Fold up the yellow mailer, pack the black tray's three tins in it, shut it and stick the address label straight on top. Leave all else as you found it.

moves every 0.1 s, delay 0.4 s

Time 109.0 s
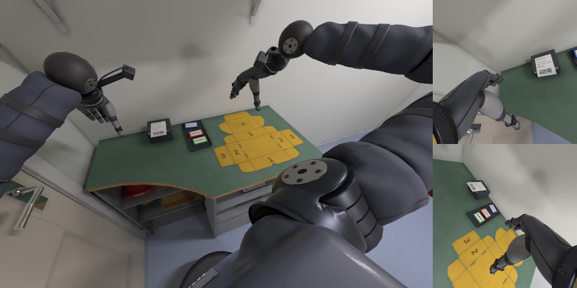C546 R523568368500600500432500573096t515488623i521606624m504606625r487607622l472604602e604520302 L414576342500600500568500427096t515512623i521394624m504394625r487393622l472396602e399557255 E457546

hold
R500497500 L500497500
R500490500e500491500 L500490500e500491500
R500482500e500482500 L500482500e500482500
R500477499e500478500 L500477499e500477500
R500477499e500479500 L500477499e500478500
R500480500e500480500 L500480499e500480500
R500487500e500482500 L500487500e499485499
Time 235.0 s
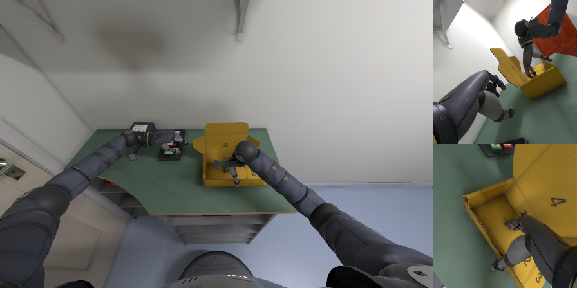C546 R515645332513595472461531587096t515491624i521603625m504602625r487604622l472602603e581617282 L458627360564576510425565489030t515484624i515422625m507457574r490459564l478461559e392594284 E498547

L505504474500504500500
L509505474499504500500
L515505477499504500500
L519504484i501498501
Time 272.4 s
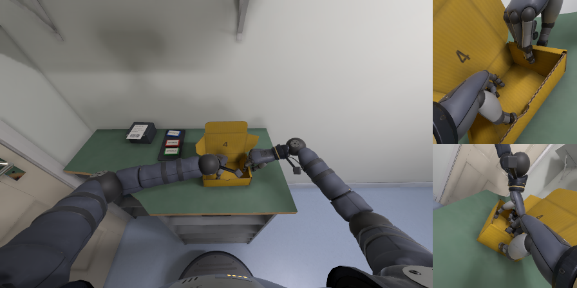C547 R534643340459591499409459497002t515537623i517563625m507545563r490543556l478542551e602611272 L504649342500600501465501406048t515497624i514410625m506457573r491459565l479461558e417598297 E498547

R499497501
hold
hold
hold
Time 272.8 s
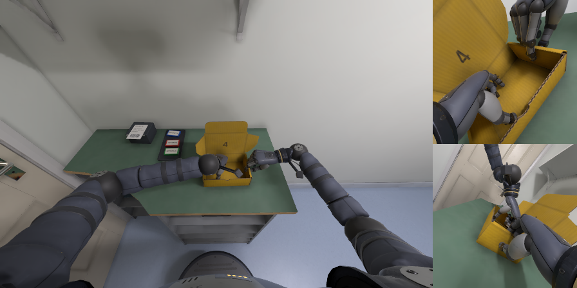C547 R535643340444583498417444498000t515538622i516558623m507545563r490543556l478542551e600614269 L504649342501600501465501406048t515497624i515411625m506457573r491459565l479461558e417598296 E498547

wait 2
R498498501500500497500t505529486i504476489
R497498501500500490500t505525489i504480491
R496499501500500486500t504522490i503483492
R496500500500499485500t502520491i500485493
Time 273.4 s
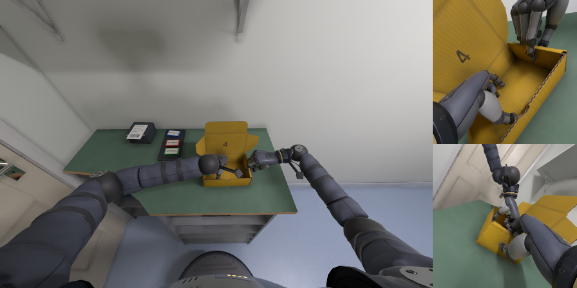C547 R535643340443582498418443498000t515537622i516558623m507545563r490543556l478542551e599614270 L504649342501600501465501406048t515497624i515411625m506457573r491459565l479461558e417598296 E498547

R496501500500499485500t502519492i499486494
R496502500500500484500t502518493i500488495
R496505501500500483500i502489496
R496508501500500483500i501490496
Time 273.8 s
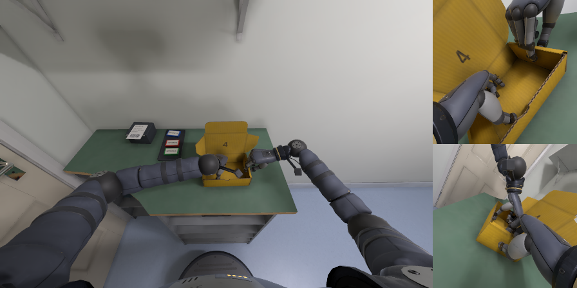C547 R534643340458591499409458497000t517538622i519557623m507545563r490543556l478542551e601611271 L504649342500600501465501406048t514497624i515411625m506457573r491459565l479461558e417598296 E498547

R497512500500500482500t503518493
R497515500500500483500
R498515500499500489500t503517493i501492497
Rt501515494i502489496
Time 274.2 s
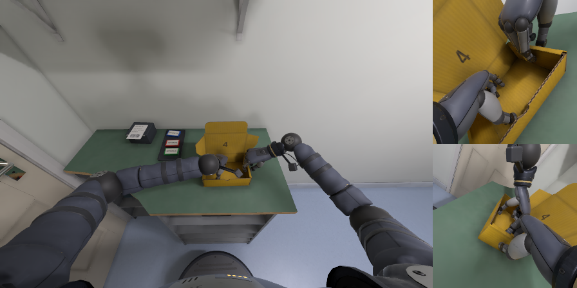C547 R534643341481598500402481497000t516537623i517557623m507545562r490543556l478542551e603608276 L504649342500600501465501406048t514497624i514410625m506457573r491459565l479461558e417598297 E498547

hold
hold
R501511501
R501507501499499500500t501512496i501493497m500500502
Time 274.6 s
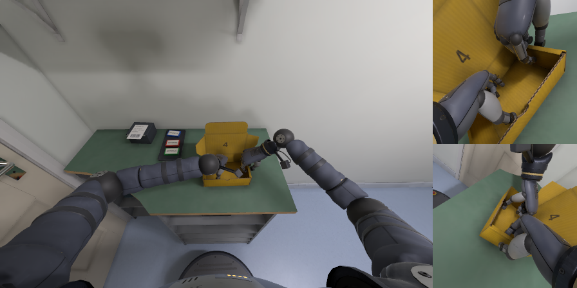C546 R534644341499600501400499497000t516537622i516556623m507545561r490543556l478542551e602605281 L504649342500600500465501406048t514496624i514410625m506457573r491459565l479461558e417598297 E498547

R500504502499499501500t500504499i500497499m500500501
R500500502499500503500t500499500i500501500m500500499
R501489500499500507500t500498500i500502500m500500499e507496497
R504477497499500510500t500498499i500503500
R509468495499500510500t500498499i500504500
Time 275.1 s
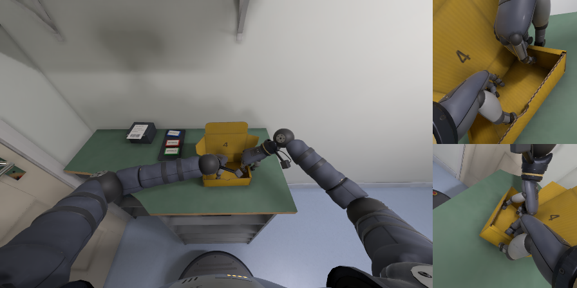C547 R534643341498600501400498496000t516537623i516556622m507545562r490543556l478542551e602605280 L504649342500600500465501406048t514496624i514410625m506457573r491459565l479461558e417598297 E498547

R516469496499501510500t500485501i499515502m500499506r500498504l501498502
R532478506500503514500t500483502i499517503m500500507r500499504l501497503
R547489516500504517500m500500508r500498507l500499504
R554496522499504519500i500506501m499500506l500500503
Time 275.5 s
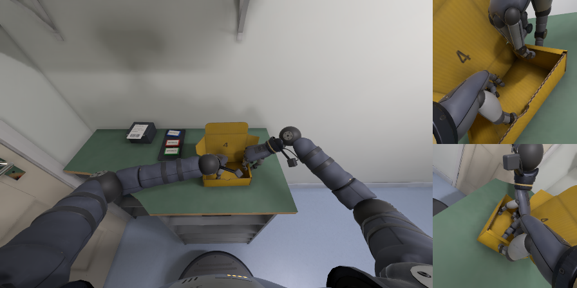C547 R534636339487599500401487496003t515533623i516559623m507545561r490543556l478542551e605603278 L504649342501600501465501406048t515497624i515410625m506457573r491459565l479461558e417598297 E498547

R550499526499504519500t500497500i500503500m499499505r500500504l500500502
R533502538500505519500m500499504r500500502l500500502
R513506548501505518500r500500502
R498508549501503516500r500500502l501500502
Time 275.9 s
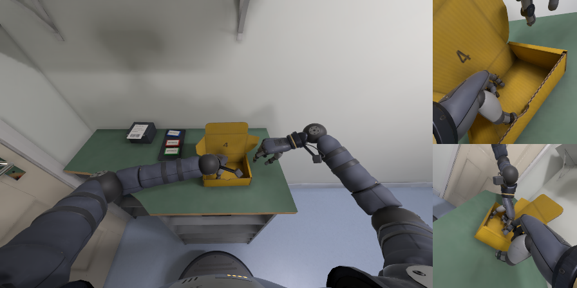C547 R549627342466594501406466500028t515517624i515576625m507544569r490541562l478539555e611601273 L504649342501600501465501406048t515497624i515410625m506457573r491459565l479461558e417598297 E498547

R491509545501502513500
R484508534500501511500r500500501l500500502
R476506515500500510500l500500502
R474505498501498509500
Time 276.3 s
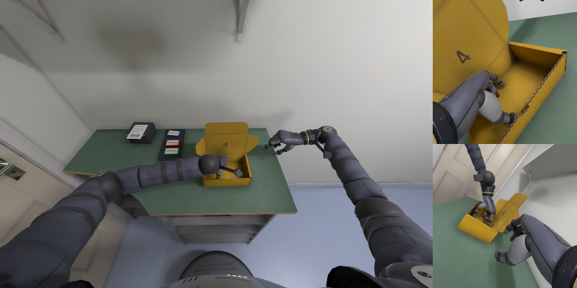C547 R560626356443582504418443505030t515515624i515578625m506543574r490540565l478540557e605602279 L504649342500600501465501406048t514497624i515410625m506457573r491459565l479461558e417598297 E498547

R481504486501497507500
R489502478500497504500
R496501474500496502500e514514475
R496501473500496501500e514511475
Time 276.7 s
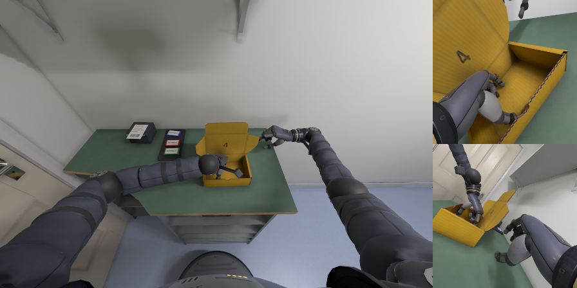C547 R552629368427568506432427506030t515515624i515578625m507543574r490540566l478539560e591600293 L504649342501600501465501406048t515497624i515411625m506457573r491459565l479461558e417598296 E498547

R490502474499496500500
R485502478499497500500i500501500
R483501486
R485501492
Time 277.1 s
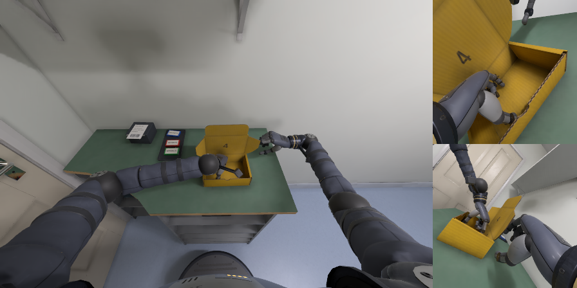C547 R547629358423564503436423501030t515515624i515578625m507543574r490540566l479539560e593607285 L504649342501600501465501406048t515497624i515411625m506457573r491459565l479461558e417598297 E498547

R487502496i500504500
R491502499
R495501501
hold
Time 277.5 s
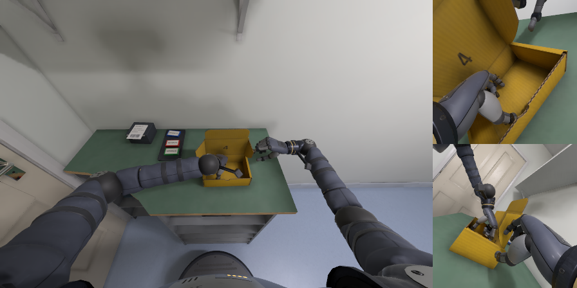C547 R541629350423564500436423500029t515515624i515576625m507543574r490540566l479539560e596612277 L504649342501600501465501406048t514497624i515411625m506457573r491459565l479461558e417598297 E498547

R501502502i501503501
R508501502500500499500
R519500501500500498500
R527499495499502493500
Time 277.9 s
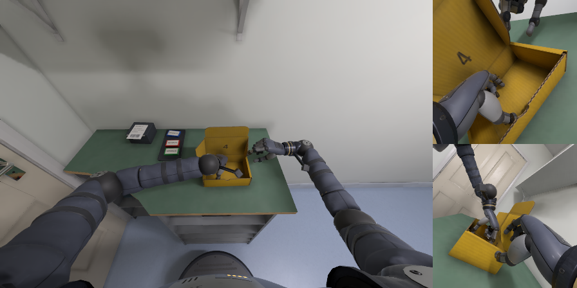C547 R538629349423564500436423500030t515515624i515578625m507543574r490540566l479539560e595614275 L504649342501600501465501406048t514497624i515411625m506457573r491459565l479461558e417598297 E498547

R530497485498507484500i500501500
R526494478496512479500t500494500i500507500 L498508498i500500501l500500501
R517493480494519481500i500505499 L498499498t500500501i500498500
R509495484493523485500i500503499e537478457 L498484498t500502500i500498500m500500501r500500501l500500501
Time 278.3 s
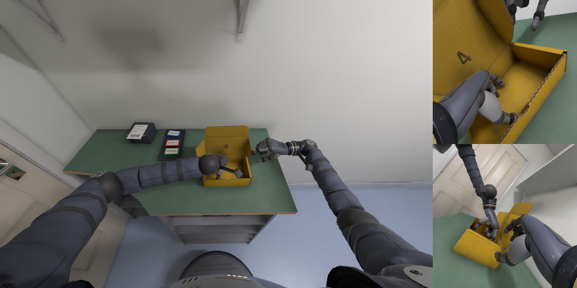C547 R544629348425566500434425500031t515515624i516580626m507543574r490540566l479539560e597613275 L504649342501600501465501406048t515497624i515411625m506457573r491459565l479461558e417598296 E498547

R504495487493525487500e533474462 L499465497t500503500i500498500
R502494487494526488500i499499500 L497455491
R501494487494527490500 L494456483501500500500e490482506
R501494488494527491500 L485465477502500499500
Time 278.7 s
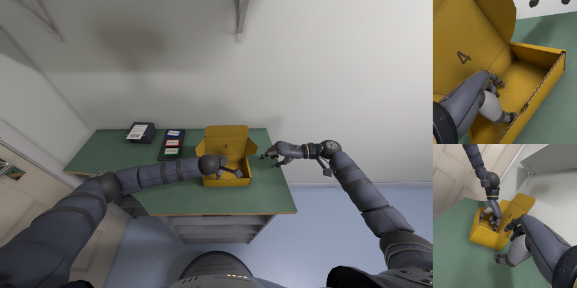C547 R554627340447584509418446522039t515510624i516585625m507543574r490540566l479539560e612607259 L503648341500600500465500406049t515497624i515409625m506457573r491459565l479461559e417598296 E498547

R500495489494525491500e511480488 L473480473503501499500
R499496490493525490500e500503491 L463492473503501498500
R501495491493527490500e493516496 L456496478504501498500
R503495493495524491500 L452496486504502498500
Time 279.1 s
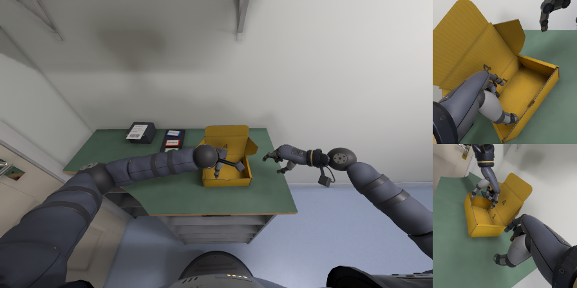C547 R556626335466593516424463553040t515509624i515584625m507543574r490540566l479539560e626593245 L502632337500600501466500406052t515499624i514407626m506457574r491459566l479461559e414591299 E498547

R502498496498514495500 L450496493505502498500
R501500500 L450496497505501498500t500494500i500504500
L450495501505502498500e454475455
L458495503505502498500t500494500i500504500e464475460
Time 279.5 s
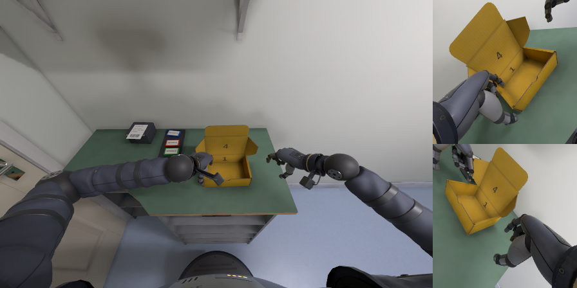C547 R558623330488598516449480584039t515509624i515584625m507543574r490540566l479539560e628590241 L485626326503600507464508407052t515499624i514407626m506457574r491459566l479461559e398589291 E498547

L477497502t500496500i500504500
R501500500 L494500500i500504500
Lt500499500i501500500
Lt501492500i501506500m500500499
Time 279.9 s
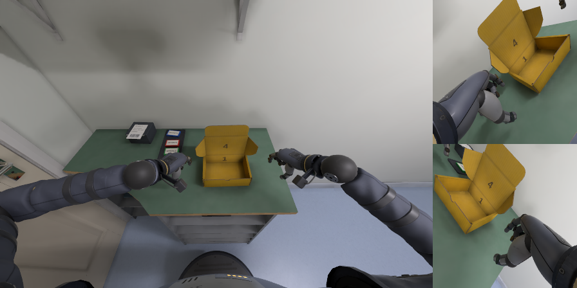C547 R558623330492598516455482588039t515509624i515584625m507543574r490540566l479539560e626594242 L464623325506599515462516409045t515494624i515410626m506457574r491459566l479461559e376581272 E498547

Lt500498500i500502500m500500501
Lt500490500i500510500m500500499r500500499l500500499
R499499498 Lt500504500i500499500m500500501r500500501l500500501
L500500500l500500501
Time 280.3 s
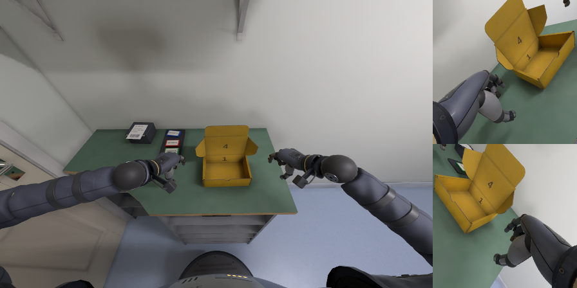C547 R558623330492598516455482588039t515509624i515584625m507543574r490540566l479539560e626594242 L460623325507598516462518409041t515491624i515413626m506457574r491459566l479461559e371578266 E498547

R500500499 Lt500506500
hold
hold
hold
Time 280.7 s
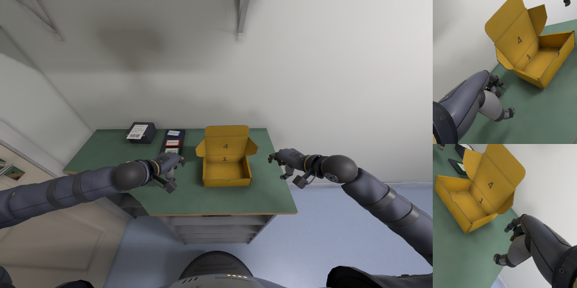C547 R558623329492598516455482587039t515509624i515584625m507543574r490540566l479539560e626594242 L461623325507598516462518409034t515487624i515419626m506457574r491460566l478461559e372578267 E498547

Lt500501500i500498500m500500501
Lt500506501i502492501m499499513
Lt500514500i505486500m499488533
Lt501514500i505486500m499458546
Lt500515498i506487498m501445534
Lm501456515
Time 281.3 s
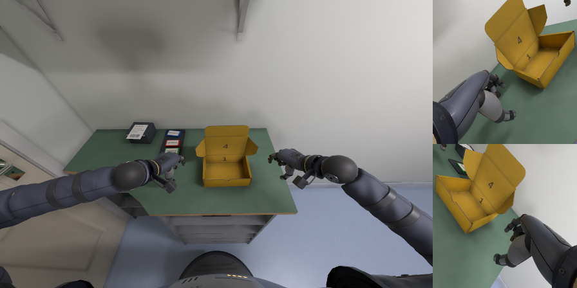C547 R558623329492598516455482587039t515509624i515584625m507543574r490540566l479539560e626593242 L460623325507598516462518409040t515491624i515415626m506457576r491459566l478461560e371578266 E498547

Lm501475502
Lm501489500
Lt501500500i501500500m500499500
L494501513499497500500t500492501i501508500m500511499
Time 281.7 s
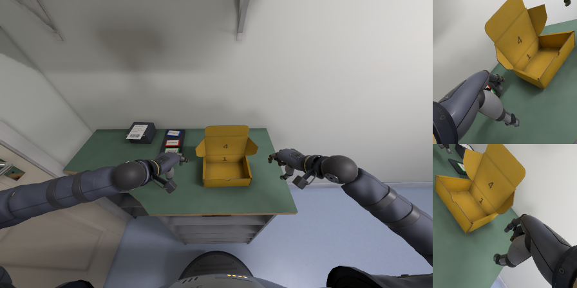C547 R558623329492598516455482587039t515509624i515584625m507543574r490540566l479539560e626593242 L460623325507598516462518409090t515509624i522397625m505411625r491459566l478461560e371578266 E498547

L484503534497491501500t500486501i500511500
L478504549495488501500t500485501i500510500m500511500
L476504553494487501500t500488500i500510499m500512500
L476504552495487501500t500498500i500501500m500501500e512497521
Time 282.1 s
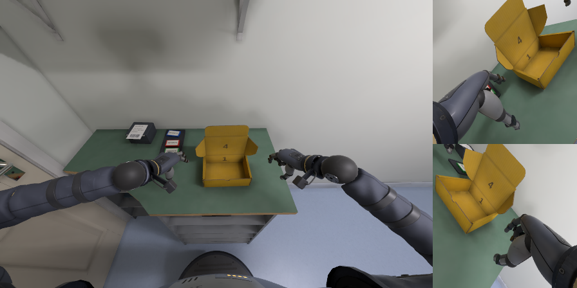C547 R558623329492598516455482587039t515509624i515584625m507543574r490540566l479539560e626593242 L460623326507598516462517409096t515511623i524398626m506397626r491459566l478461560e371578267 E498547

L477504551495487501500t500492500i500504500m500504500r500500499l500500499e514496523
L477505551495488501500t500495500i500504500m500504500
L477507551496488502500i500504500m500505500
L481519542497489502500t500498500i500504500m500504500l501500500
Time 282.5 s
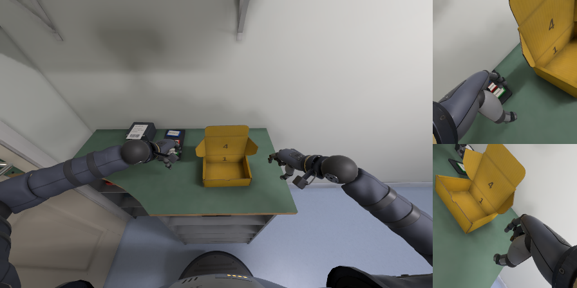C547 R558623329492598516455482587039t515509624i515584625m507543574r490540566l479539560e626593241 L451625346504600509479510403066t515494624i524413625m506413625r491459566l478461560e375578272 E498547

L487535529498493501500t500492500i500503500m500503500
L493534515499496501500t500499500i500502500m500501500
L497517505t500493500i500504500m500504500
Lt500503500i500501500m501500500
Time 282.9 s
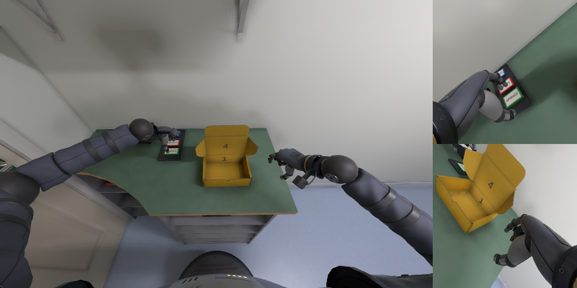C547 R558623329492598516455482587039t515509624i515584625m507543574r490540566l479539560e626593242 L441628368501600502497502400058t515490624i524416626m506416625r491459566l478461559e382577283 E498547

Li500499500m500499500
hold
Li500499500
hold
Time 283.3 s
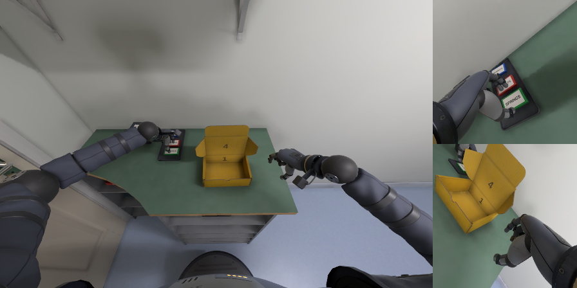C547 R558623329492598516455482587039t515509624i515584625m507543574r490540566l479539560e626593241 L438639374500600500502500400049t515484625i524420626m506420625r491459566l479461559e388582286 E498547

L500508500
L500520500500499499500
L500524500
L500519500t500499500i500501500m500501500e503505500
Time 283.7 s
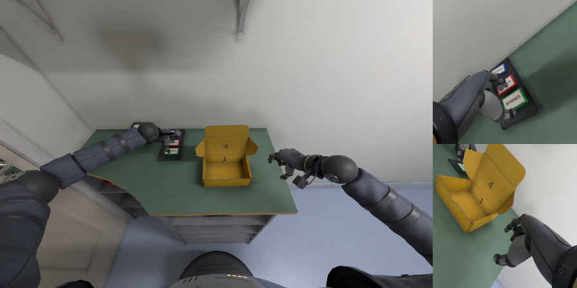C547 R558623329492598516455482587039t515509624i515584625m507543574r490540566l479539560e626593242 L438639373500600500502500400055t515488625i524418626m506418625r491459566l479461559e387582286 E498547

L500512500t500497500
L500507499t500491499i500504499m500504499r499500499l500500499
Lt501485498i499507499m500506499r499500497l500500497
L499502500t501483497i499509499m500508499r500500497
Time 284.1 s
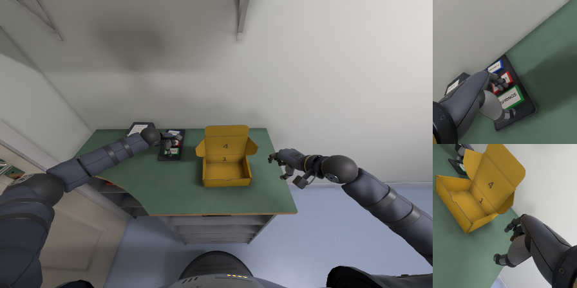C547 R558623329492598516455482587039t515509624i515584625m507543574r490540566l479539560e626593242 L438646374501600500503500400055t515488625i524418626m506418625r491459566l479461559e389585286 E498547

Lt500503501i500499501m500498501r500500502l500500502
Lt500497500i500502500m500501500r500500502l500500502
Lt500490498i500506499m500504499r500500499l500500499
Lt501483497i500509499m500507499
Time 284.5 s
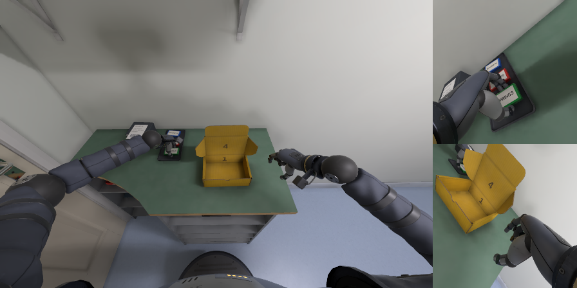C547 R558623329492598516455482587039t515509624i515584625m507543574r490540566l479539560e626593242 L438649374500600501503501400042t516480624i523422625m506422624r490460564l479461557e389586286 E498547

Lt501486497i500507499r500500497l501499497
L500501500t501486497i499508499m500507499r500500497l501499498
Ll501499498
Lt501484497i499510499m499509498r500500497l500500498
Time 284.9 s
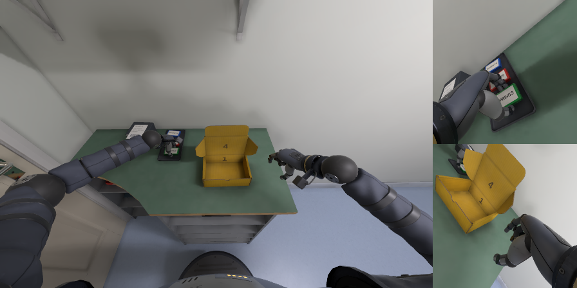C547 R558623329492598516455482587039t515509624i515584625m507543574r490540566l479539560e626593242 L438649374500600501503501400042t515480624i523422625m506422625r490460565l479461558e389585286 E498547

Ll500500498
Lr500499497l500500498
hold
Li499509499l500499498
L500493500r500499499
L500480500
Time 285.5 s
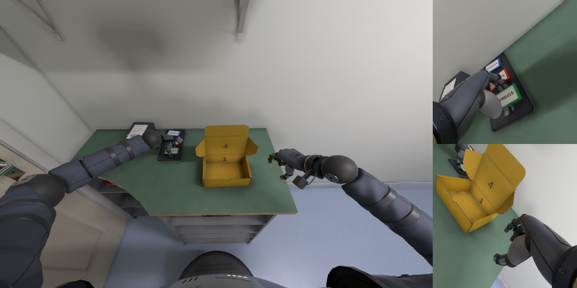C547 R558623329492598516455482587039t515509624i515584625m507543574r490540566l479539560e626593242 L438649374500600501503501400041t515479624i524423625m506423625r490460559l479460554e389586286 E498547

L501465498
L503456494r499499499l500499500
L509459484
L516470470e490488495
